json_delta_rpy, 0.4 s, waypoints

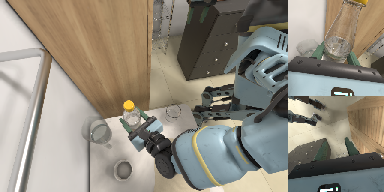R 366 75 381, 0 -1 -100, 76 65 0, 52. L 368 604 283, 93 -27 -25, -28 -96 1, 60. Camera 218 721 750, 29 -40 -87, -83 -55 -2

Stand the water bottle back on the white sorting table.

{"right": {"position": {"x": -0.2, "y": -0.2, "z": 0.1}}, "left": {"position": {"x": 5.1, "y": 148.7, "z": -32.0}, "rotation": {"roll": 0.0, "pitch": -0.2, "yaw": 26.3}, "grip": 0.51}}
